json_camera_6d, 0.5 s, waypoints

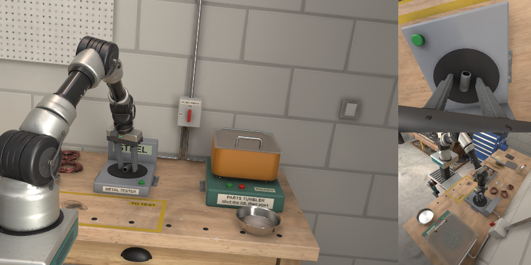R -278 133 1656, 0 86 52, -93 -19 31, 52. Camera 695, 10 -95 -29
{"arm": {"position": [-0.278, 0.133, 1.656], "rotation": [-0.365, 0.479, -0.798, -0.931, -0.190, 0.312], "gripper": 0.052}}

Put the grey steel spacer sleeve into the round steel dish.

{"arm": {"position": [-0.278, 0.133, 1.656], "rotation": [-0.365, 0.480, -0.798, -0.931, -0.190, 0.312], "gripper": 0.000}}
